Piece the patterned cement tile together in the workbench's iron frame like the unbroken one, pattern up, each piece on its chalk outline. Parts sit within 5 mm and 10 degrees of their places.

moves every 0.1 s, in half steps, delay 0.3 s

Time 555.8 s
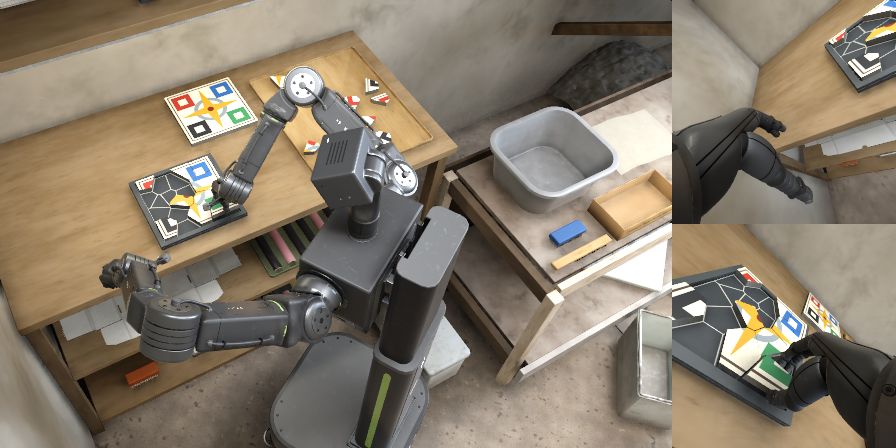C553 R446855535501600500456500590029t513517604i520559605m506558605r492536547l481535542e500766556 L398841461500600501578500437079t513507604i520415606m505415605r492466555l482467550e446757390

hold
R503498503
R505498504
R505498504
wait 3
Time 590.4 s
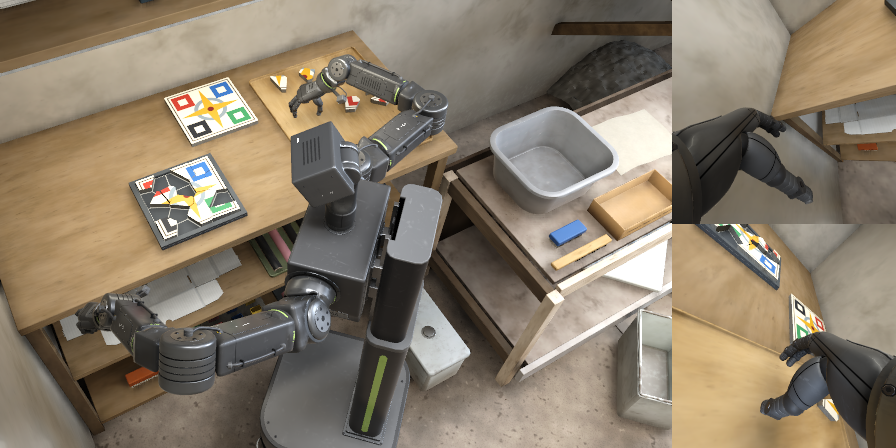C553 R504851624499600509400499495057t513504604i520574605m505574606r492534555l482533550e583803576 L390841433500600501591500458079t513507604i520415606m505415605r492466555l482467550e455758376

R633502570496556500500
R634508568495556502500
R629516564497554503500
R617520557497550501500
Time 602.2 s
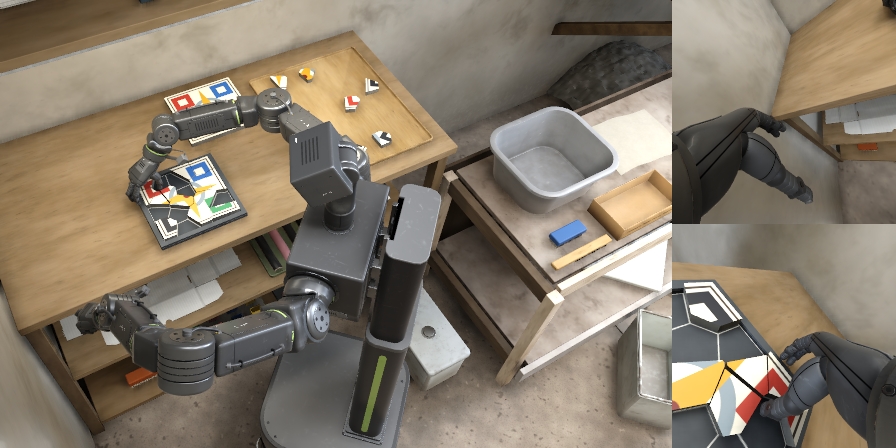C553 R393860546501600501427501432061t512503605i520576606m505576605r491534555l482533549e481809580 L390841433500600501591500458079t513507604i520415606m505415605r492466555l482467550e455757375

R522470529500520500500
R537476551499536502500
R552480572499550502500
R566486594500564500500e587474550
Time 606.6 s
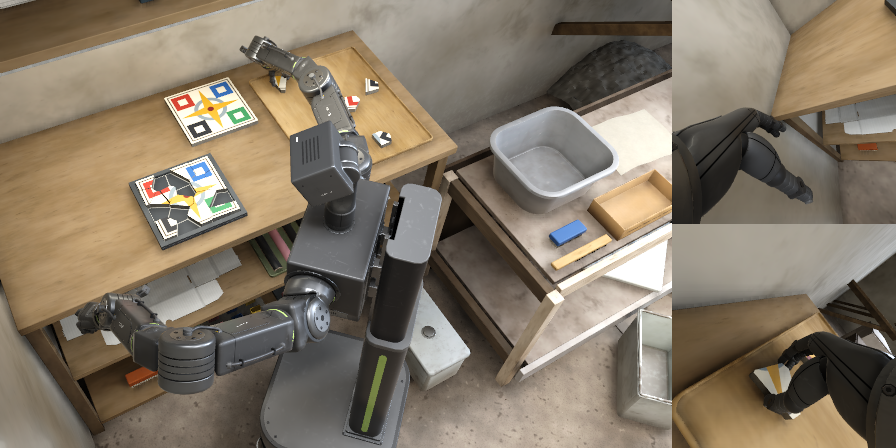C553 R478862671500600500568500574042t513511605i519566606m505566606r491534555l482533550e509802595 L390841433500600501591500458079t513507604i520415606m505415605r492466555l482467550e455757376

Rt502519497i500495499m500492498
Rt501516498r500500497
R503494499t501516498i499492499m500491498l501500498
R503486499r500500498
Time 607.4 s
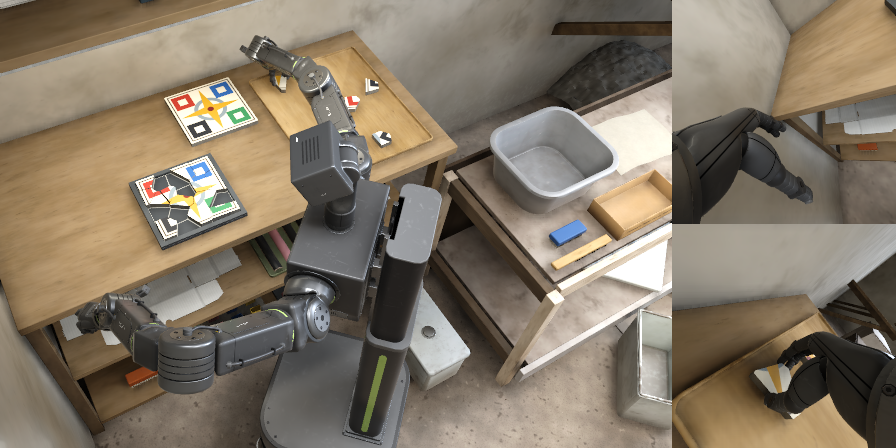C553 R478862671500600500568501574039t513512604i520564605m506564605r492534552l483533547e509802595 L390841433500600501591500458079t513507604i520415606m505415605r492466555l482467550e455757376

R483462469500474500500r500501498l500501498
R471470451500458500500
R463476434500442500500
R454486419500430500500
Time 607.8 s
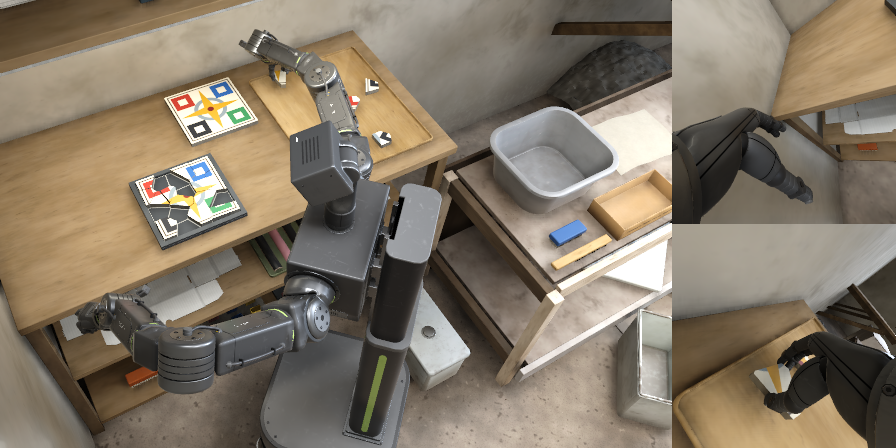C553 R478855670500600499565501576039t513512604i520564605m506564605r492533550l482533545e514798596 L390841433500600501591500458079t513507604i520415606m505415605r492466555l482467550e455757376

R448492413500422500500r500501499l500501499
R444496406499418502500
R443498406499416502500
R443498404499414502500
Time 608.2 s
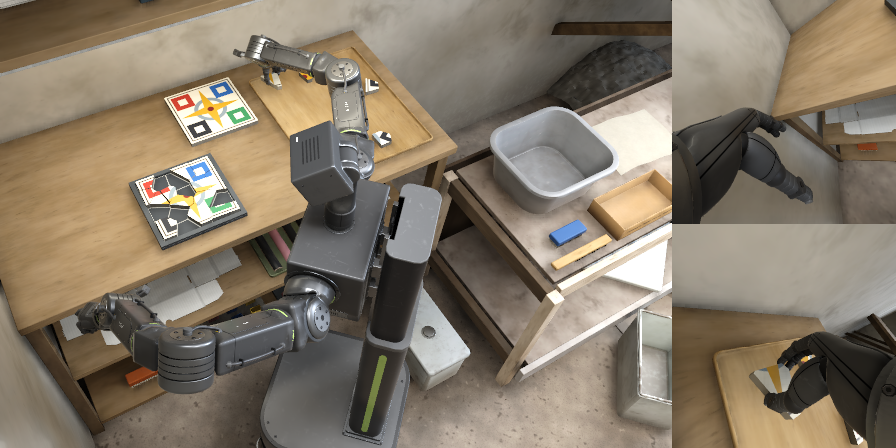C553 R471851660500600500537500593039t513512604i520564605m506564605r492534549l482534544e527797598 L390840433500600501591500458079t513507604i520415606m505415605r492466555l482467550e455757376

R445498405497414501500r500501499
R445498405497414501500
R444498406498416499500
R443498406500416500500
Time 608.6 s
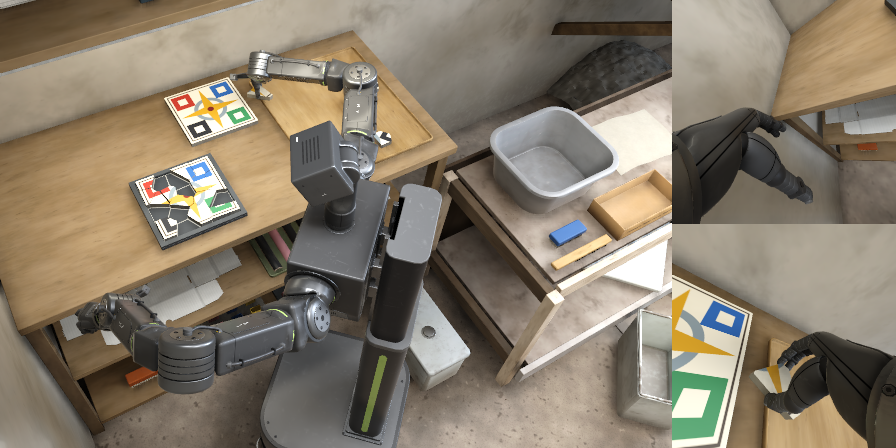C553 R461851643500600501486499599039t513512604i520564605m506564605r492535548l482535543e537799597 L390841433500600501591500458079t513507604i520415606m505415605r492466555l482467550e455757376

R443498406499416502500
R444500406497414501500
R444498406497414501500
R444498406499414502500e465486505 Le500500500
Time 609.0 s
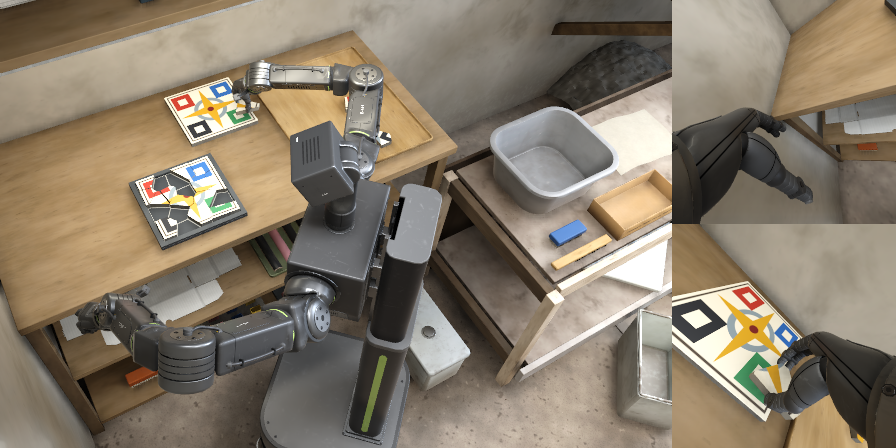C553 R451851626501600501438500579039t513512604i520564605m506564605r492536547l482535543e540800597 L390841433500600501591500458079t513507604i520415606m505415605r492466555l482467550e455757376

R443498406499416502500
R442496408499416502500
R444498408499416502500
R444498408497416501500
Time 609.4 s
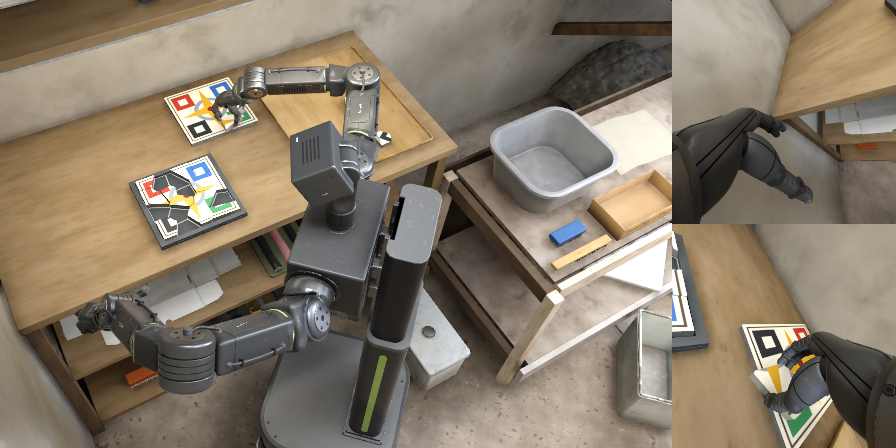C553 R441851609501600500407500536039t513512604i520564605m506564605r492536547l482535543e537799597 L390841433500600501591500458079t513507604i520415606m505415605r492466555l482467550e455757376

R442498408497416501500
R443498406500414500500
R443500406500414500500e394490483
R443502406499416502500e388496476
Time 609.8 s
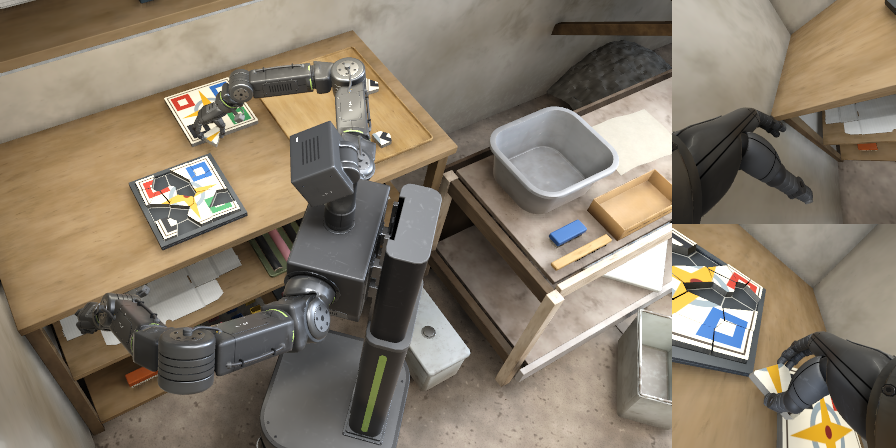C553 R431851593500600500401500485039t513512604i520564605m506564605r492536547l482535543e527796598 L390841433500600501591500458079t513507604i520415606m505415605r492466555l482467550e455757376

R444506406497418501500
R448510413499424502500
R455514422499432502500
R467514440499448502500
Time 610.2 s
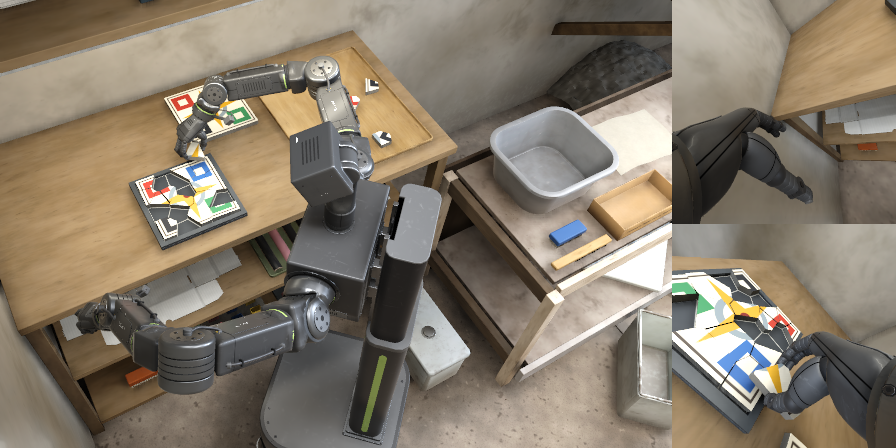C553 R420851576501600500423501436039t513512604i520564605m506564605r492536547l482535543e509794595 L390841433500600501591500458079t513507604i520415606m505415605r492466555l482467550e455757376

R477512457499462502500
R488506477499478502500
R496502489
hold
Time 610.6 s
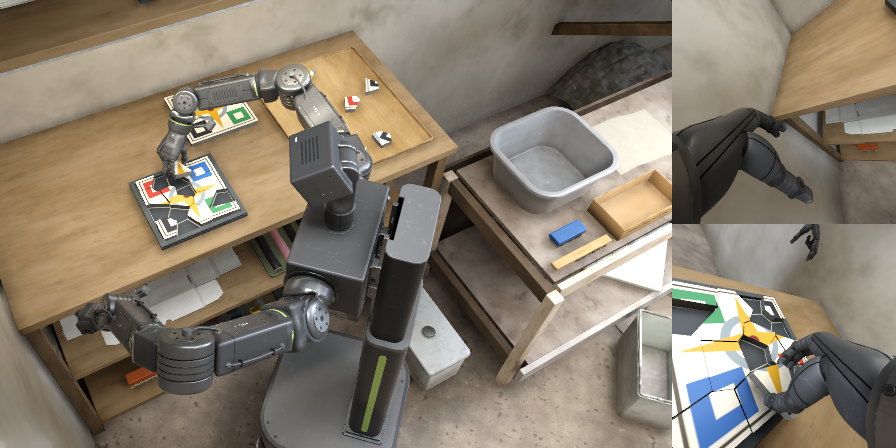C553 R411854562500600500457500410039t513512604i520564605m506564605r492536547l482535543e492797588 L390841433500600501591500458079t513507604i520415606m505415605r492466555l482467550e455757376

R503498499
hold
hold
hold
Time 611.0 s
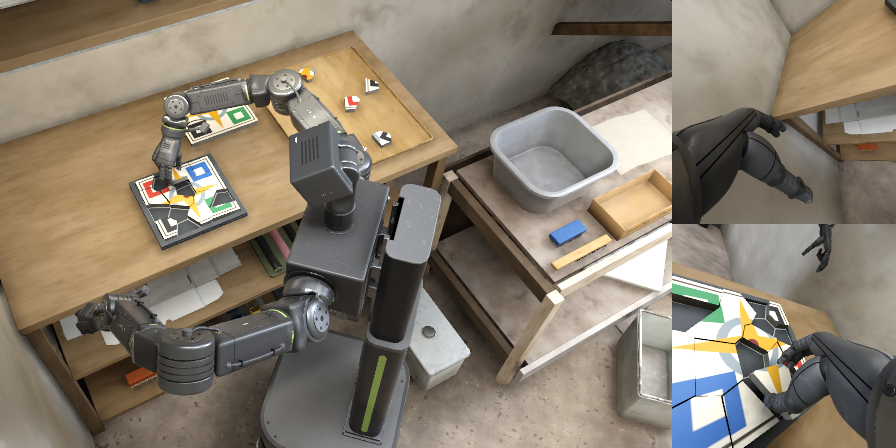C553 R410855559500600499466499406039t513512604i520564605m506564605r492536547l482535543e488798586 L390841433500600501591500458079t513507604i520415606m505415605r492466555l482467550e455757375

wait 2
R502498501503496499500
R501500503503494497500
R499502502505492498500
R501502503503494497500
R502504501
R502504501
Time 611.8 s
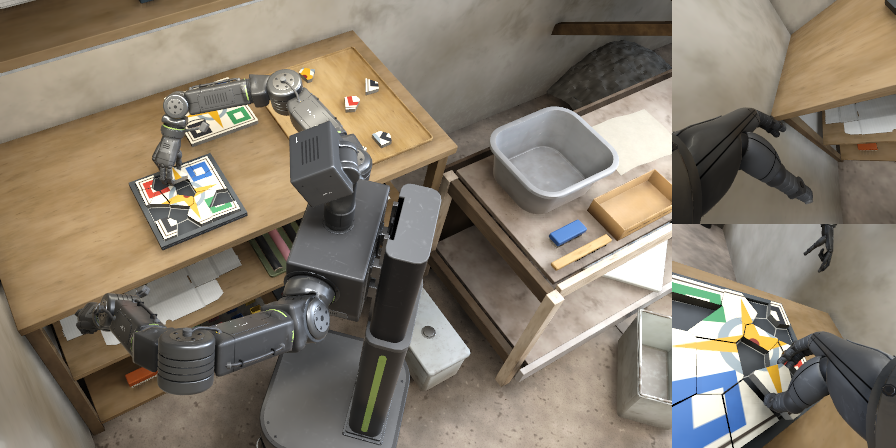C553 R410855559500600500468500405039t513512604i520564605m506564605r492536547l482535543e487798585 L390841433500600501591500458079t513507604i520415606m505415605r492466555l482467550e455757375

R503508499
R503510499
R505510498e497500497
R508508497
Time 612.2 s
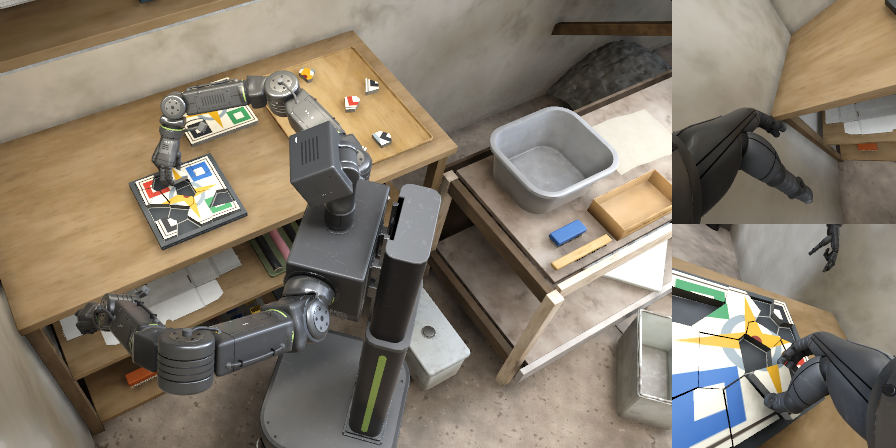C553 R410856560501600502470502405039t513512604i520564605m506564605r492536547l482535543e486798585 L390841433500600501591500458079t513507604i520415606m505415605r492466555l482467550e455757375

hold
hold
hold
Rt501512498i500495499m499494498
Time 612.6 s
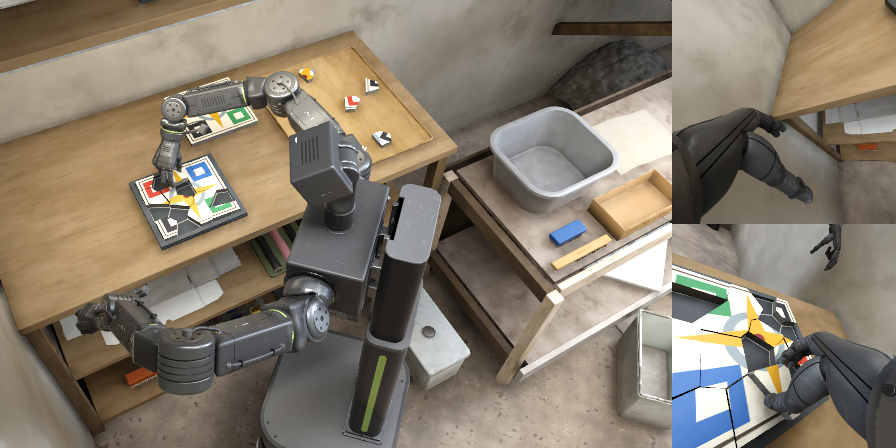C553 R410858559501600502470502405039t513512604i520564605m506564605r492536547l482535543e486799585 L390841433500600501591500458079t513507604i520415606m505415605r492466555l482467550e455757375

Rt500504500i500498500m500498500
Rt500499500i500501500m500501500
Rt500499500i500501500
Rt500499500i500502500m500502500
Rt500498500i500503500m500503500
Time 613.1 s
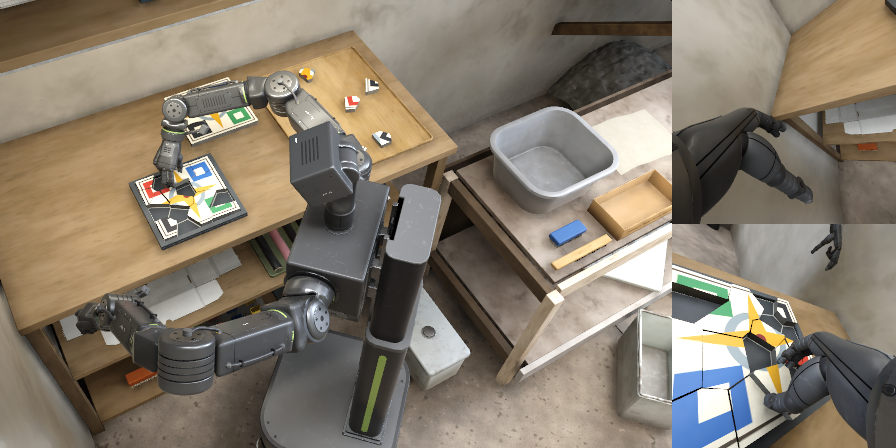C553 R410858559501600502470502405040t513512604i520564605m505564605r492536547l482535543e486799585 L390841433500600501591500458079t513507604i520415606m505415605r492466555l482467550e455757375

Rt500495500i500507500m500506500r500499501l500500501
Rt500493500i500509500m500509500r500498503
Rt500495500r500498505l500498504
Rm500506500l501497504
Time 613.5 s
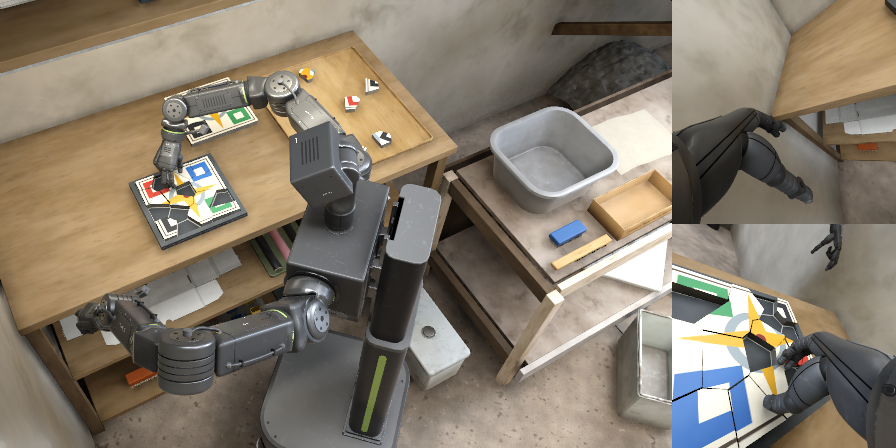C553 R410858559501600502470502405044t513510605i520566605m506566605r492536547l482535543e486799585 L390841433500600501591500458079t513507604i520415606m505415605r492466555l482467550e455757375

Rm500504500l501498504
R503498499r500500502l501500503
hold
R503496499r500500502l500500502
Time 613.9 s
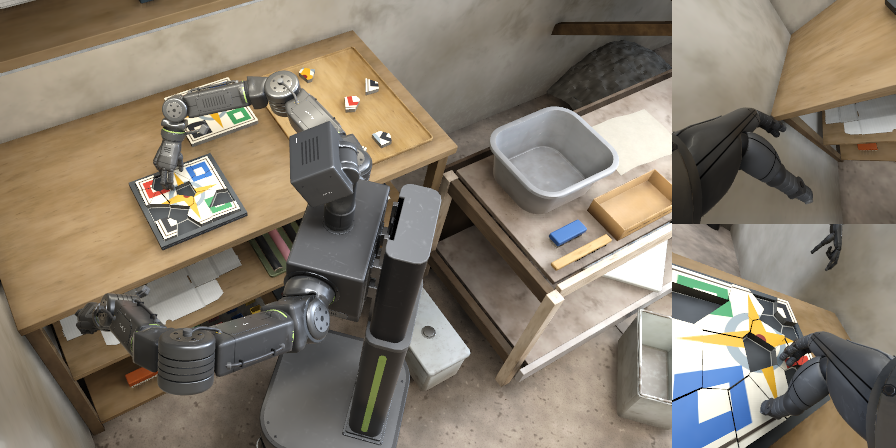C553 R410858559501600502470502405058t513504605i520575605m506575605r492534551l482533546e486799585 L390841433500600501591500458079t513507604i520415606m505415605r492466555l482467550e455757375

R503494499m500499500
R503488499m500498500r500500502
R503482499
R504478502499502502500
R509478504
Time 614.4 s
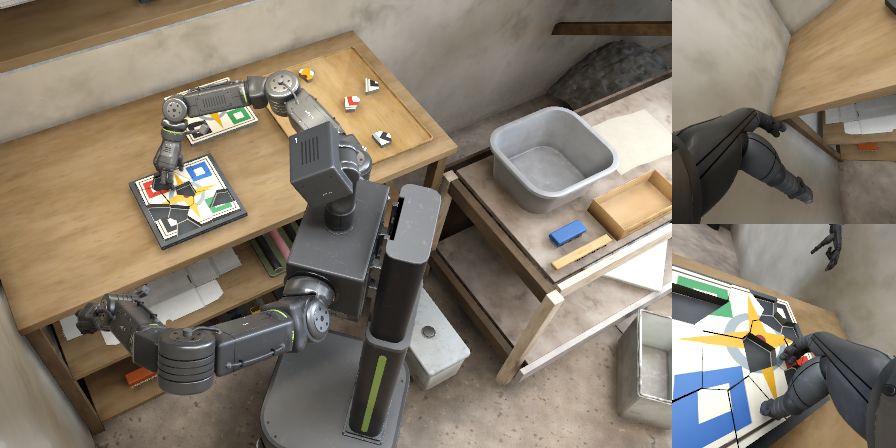C553 R410858559501600502470502405060t513503605i520575605m506577605r492534554l482533550e486798585 L390841433500600501591500458079t513507604i520415606m505415605r492466555l482467550e455757375

R522478514499506502500
R540480528499510502500
R563484547498516504500
R585488560498522504500e601494543
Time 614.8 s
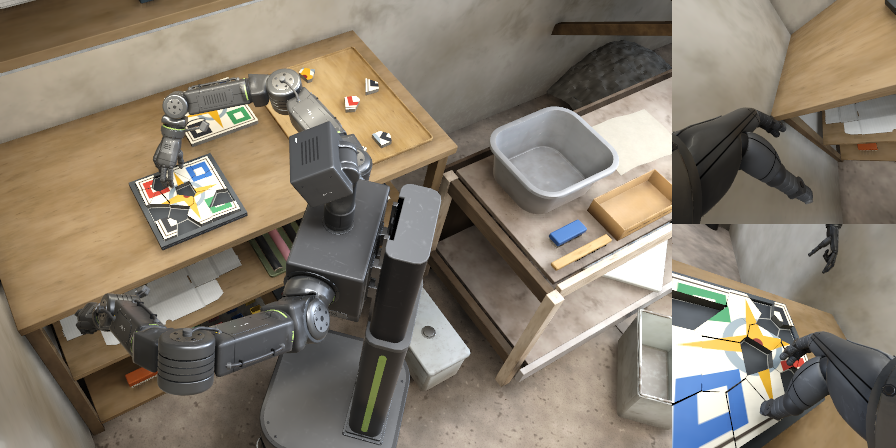C553 R411854559501600502469502405059t513503605i520575605m506575605r492534555l482533550e488797586 L390841433500600501591500458079t513507604i520415606m505415605r492466555l482467550e455757375

R603492575500526504500e625496543
R613496581502530505500e639504536
R618498585502532505500e644512525
R620500586502532505500
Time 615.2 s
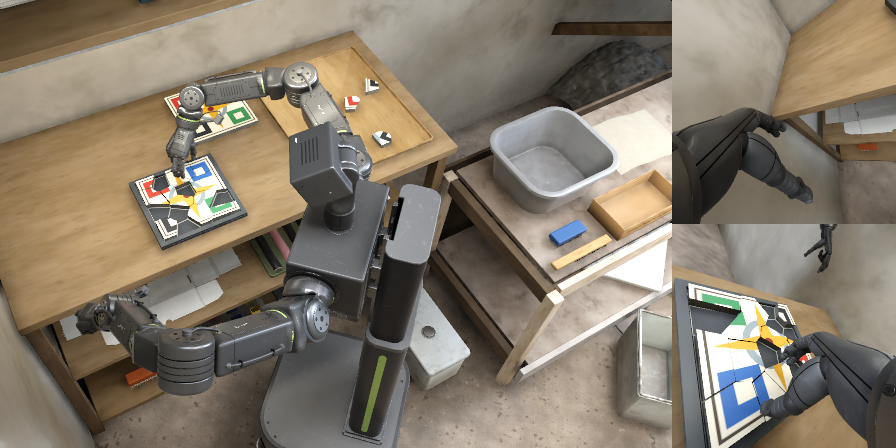C553 R420852567499600501461501408059t513503605i520575605m506575605r492534555l482533550e501796592 L390841433500600501591500458079t513507604i520415606m505415605r492466555l482467550e455757375

R622500587503532503500
R622500587505532504500
R622500585506532502500
R622500585506532502500
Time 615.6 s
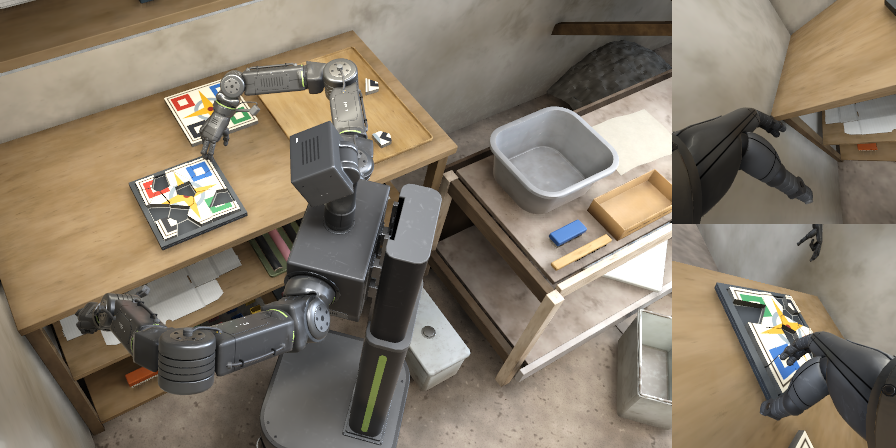C553 R441851582495600503444500417059t513503605i520575605m506575605r492534555l482533550e527798598 L390841433500600501591500458079t513507604i520415606m505415605r492466555l482467550e455757376

R622498587506532502500
R621498589506532502500e599528457
R621498589506532502500e586528456
R622500587506532502500e575524456
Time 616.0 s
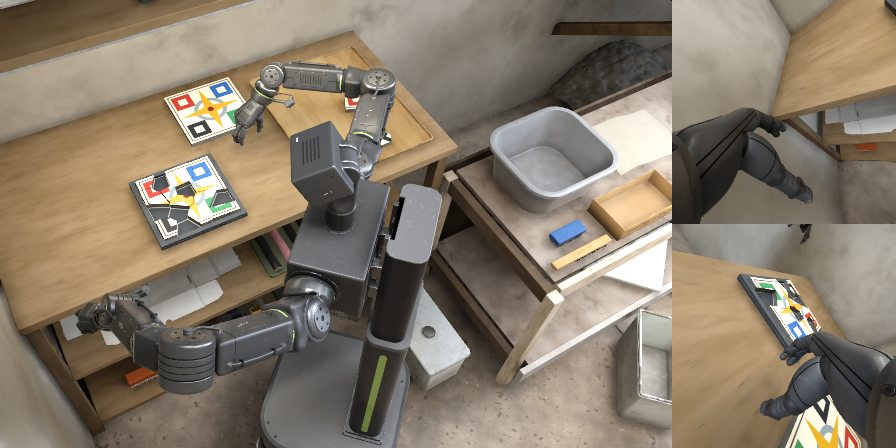C553 R462851598493600507428500430059t513503605i520575605m506575605r492534555l482533550e551802594 L390841433500600501591500458079t513507604i520415606m505415605r492466555l482467550e455757376

R622500587506532502500e563516460
R622500587506532501500e553514462
R622500587506532501500e545508465
R621500589506532501500e535492474
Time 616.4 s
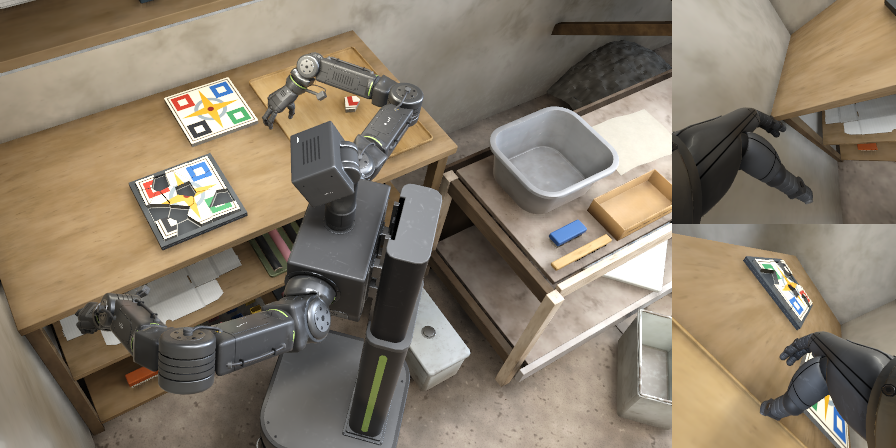C553 R484851615492599511416499446059t513503605i520575605m506575605r492534555l482533550e568807587 L390841433500600501591500458079t513507604i520415606m505415605r492466555l482467550e455757376

R621498589506532501500e530488476
R621498589508532501500
R622498587508532501500
R619498588509532499500
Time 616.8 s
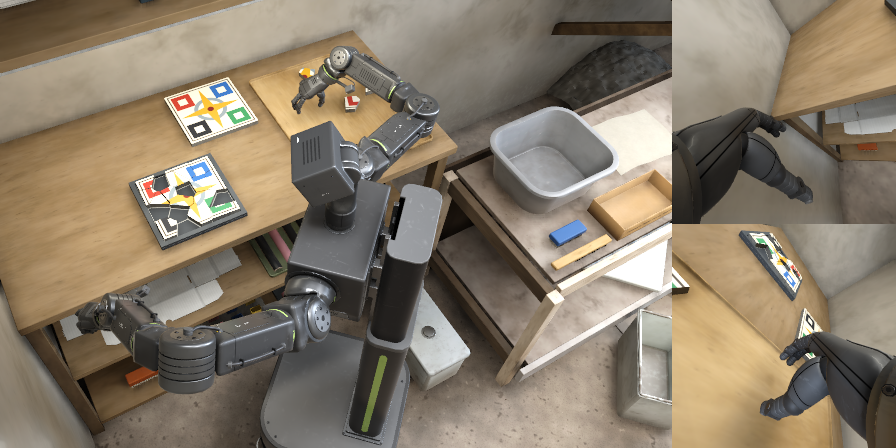C553 R505851631493599516407499464059t513503605i520575605m506575605r492534555l482533550e577809580 L390841433500600501591500458079t513507604i520415606m505415605r492466555l482467550e455757376

R620504586507532499500
R618512585507532499500
R609518580507530499500
R596522571507526499500
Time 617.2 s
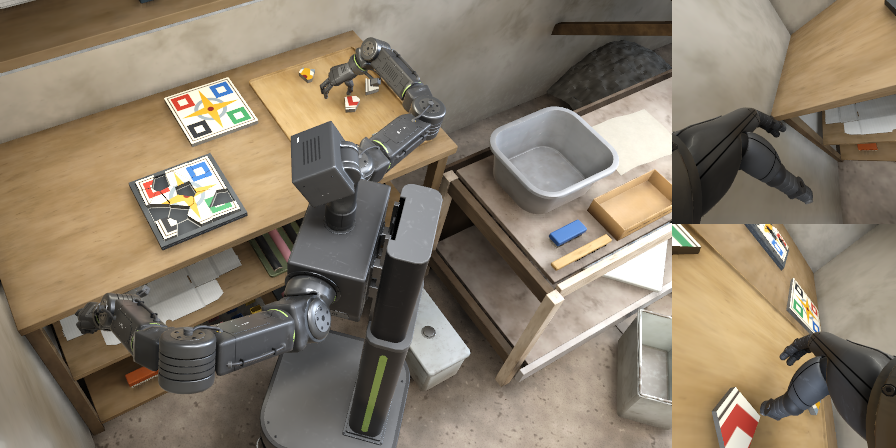C553 R526851647496598520401499483059t513503605i520575605m506575605r492534555l482533550e580808578 L390841433500600501591500458079t513507604i520415606m505415605r492466555l482467550e455757376

R577520555505522498500
R557516540505516498500
R532508522
hold
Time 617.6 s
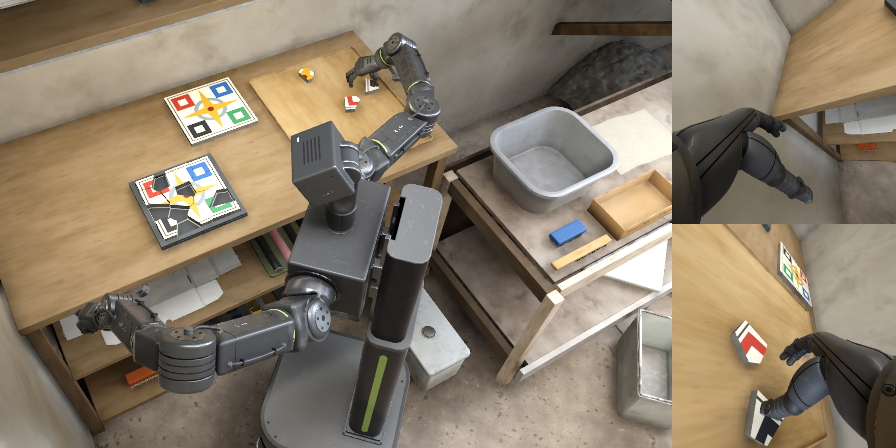C553 R546854662499597524400499501059t513503605i520575605m506575605r492534555l482533550e576809581 L390840433500600501591500458079t513507604i520415606m505415605r492466555l482467550e455757376

R504498502
R503498499
hold
Rt500503500i500497500m500497500
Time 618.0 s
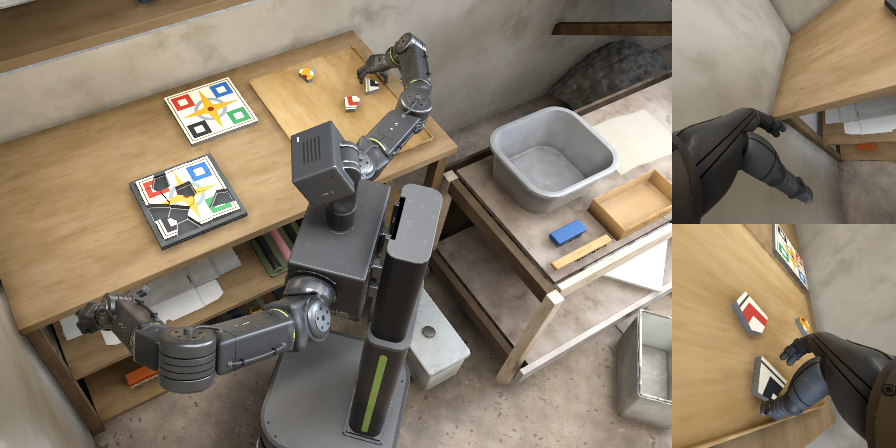C553 R553857668502597526400499508059t513503605i520575605m506575605r492534555l482533550e572809584 L390841433500600501591500458079t513507604i520415606m505415605r492466555l482467550e455757376

R500504500t500505500i500495500m500495500
R498510504m500495500
R498516506t500505500i500495500m500495500
R498516506t500504500i500495500m500495500
R499518502t500504500i500495500m500495500
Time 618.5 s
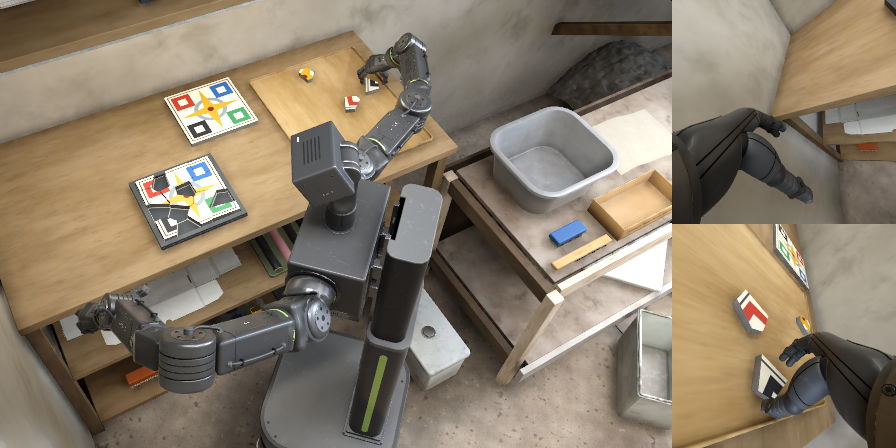C553 R553857668502597526400500508053t513506605i520572605m506572605r492534555l482533550e571810584 L390841433500600501591500458079t513507604i520415606m505415605r492466555l482467550e455757376

R500518500t500504500i500495500m500495500
R501514498t500504500i500495500m500495500
R501510498t500504500i500495500m500498500
Rt500501500i500499500
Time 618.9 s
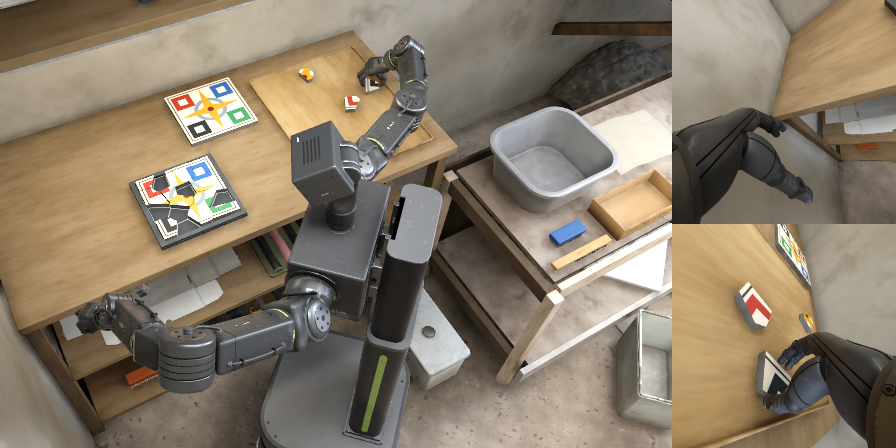C553 R553861669502597526400500508042t513511605i520566605m505566605r492534555l482533550e569811586 L390841433500600501591500458079t513507604i520415606m505415605r492466555l482467550e455757376

Rt500507499i500497499m500497499r500500499l500500499
Rt501513498i499495499m500494498r500500497l500500498
Rt501516497i499493498m500493498l501500498
Rt502515498i499493499l501501498
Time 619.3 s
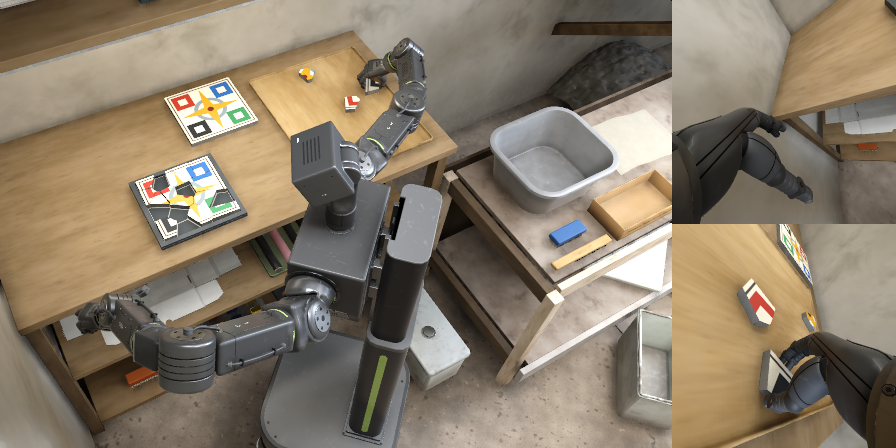C553 R553863669502597526400500508039t512512605i520563605m505564605r492534555l482533550e568812586 L390841433500600501591500458079t513507604i520415606m505415605r492466555l482467550e455757376

Rt502516498i499492499m499492499r500500498l501501498
Rm499492498r500500498
R501496498r500500498l500500498
R503486499
R501474498t502516497r500500498l500500498
R497462497
R492456492500498500500
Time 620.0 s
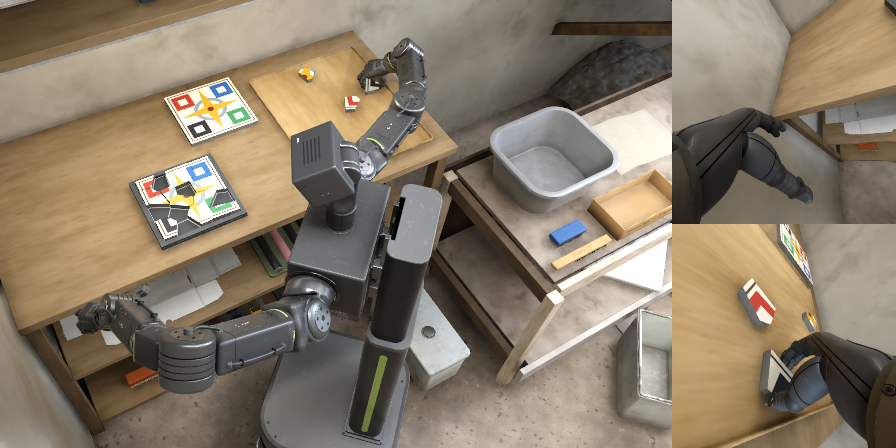C553 R553863669502597526400500508037t512513605i519563605m505563605r492534551l483534546e568812586 L390841433500600501591500458079t513507604i520415606m505415605r492466555l482467550e455757376

R478456486500492500500t500516497r499501498l500501499
R457462477500484500500
R430470466500474500500e518482488
R404478455500468500500e517480492
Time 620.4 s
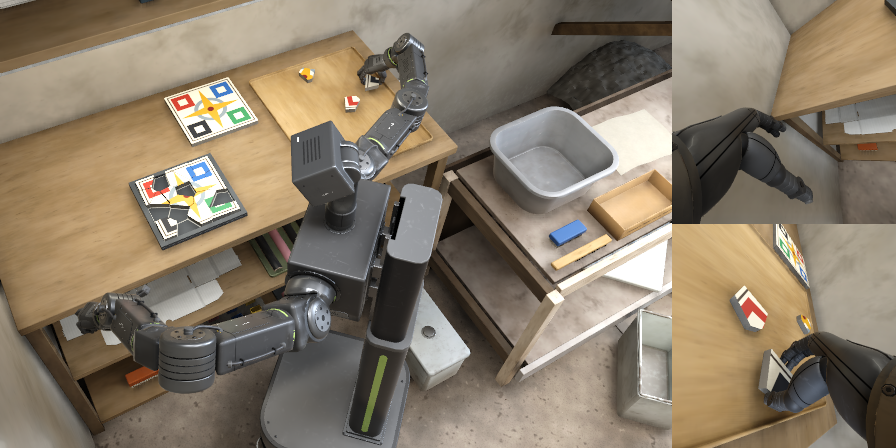C553 R552857669502597526400500508037t513513605i519563605m505563605r492534549l482533544e569810585 L390841433500600501591500458079t513507604i520415606m505415605r492466555l482467550e455757376

R384486440500460500500
R373494430499456502500
R370496422499452502500
R368498417499452502500
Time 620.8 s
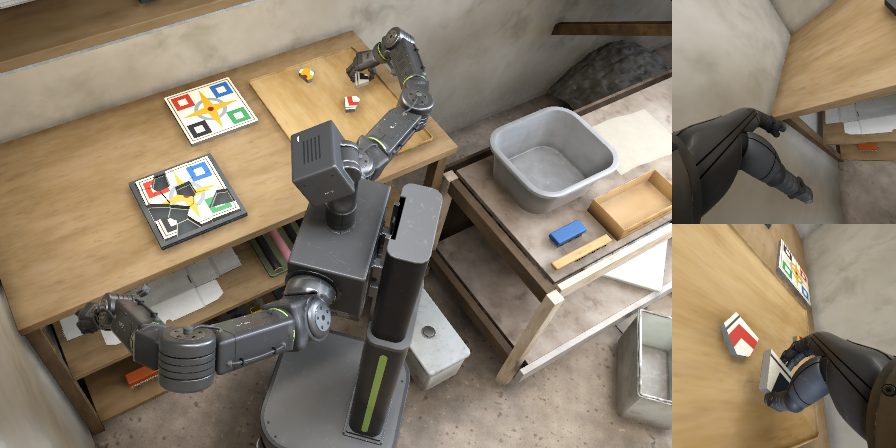C553 R541852664499597526400501494037t513513605i519563605m505563605r491535548l482534544e573806584 L390840433500600501591500458079t513507604i520415606m505415605r492466555l482467550e454757376

R370498412499452502500
R374498409499452502500
R378498404499452502500
R379498400499452502500
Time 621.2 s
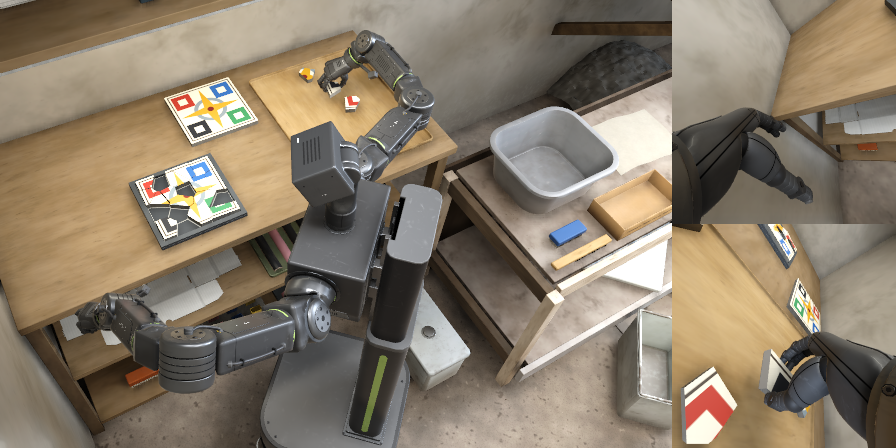C553 R517851651492597525406501467037t513513605i519563605m505563605r491535548l482534544e573806584 L390840433500600501591500458079t513507604i520415606m505415605r492466555l482467550e455757376

R381498397497450501500
R384498394497450501500
R391498390499452502500t499515497r500501499l500501499
R392498386499452502500
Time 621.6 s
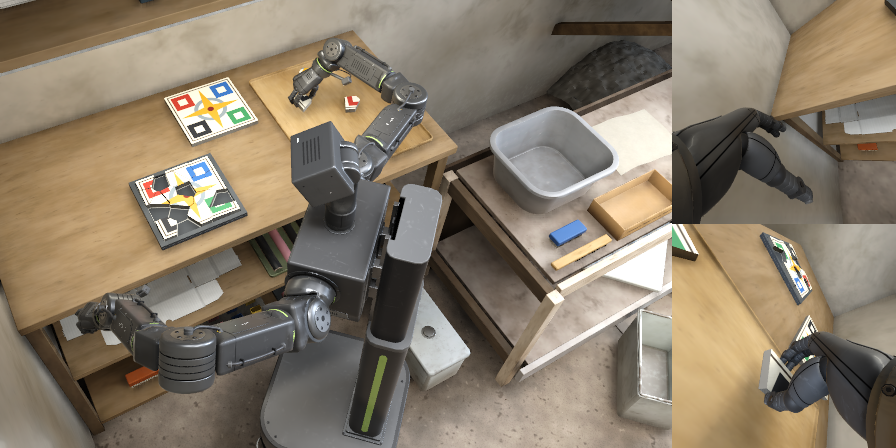C553 R495851634485597522419501441037t513513605i519563605m505563605r491535548l482534544e568805587 L390841433500600501591500458079t513507604i520415606m505415605r492466555l482467550e455757376

R396498383499452502500
R399498380500452500500
R402498378500452500500
R406498375499452502500
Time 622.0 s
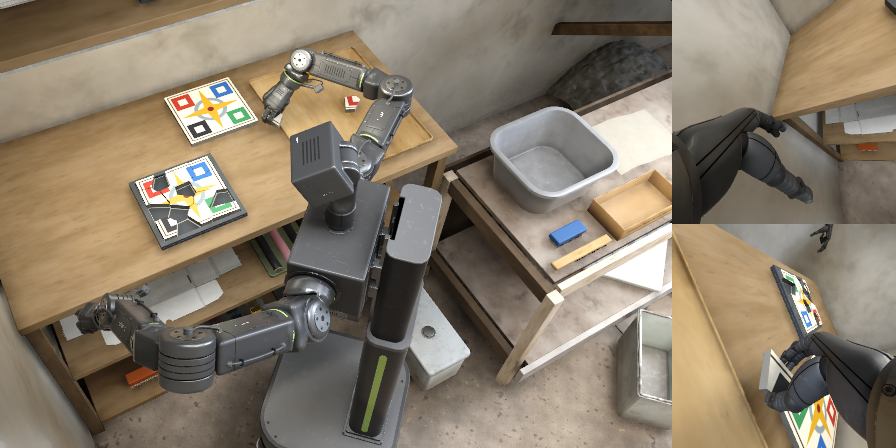C553 R474851614480597516441501419037t512513605i519563605m505563605r491535547l482535543e559803592 L390841433500600501591500458079t513507604i520415606m505415605r492466555l482467550e455757376

R409498372499452502500
R414498370499452502500e389482511 Le497500501
R420498368497452501500
R423496365499452502500
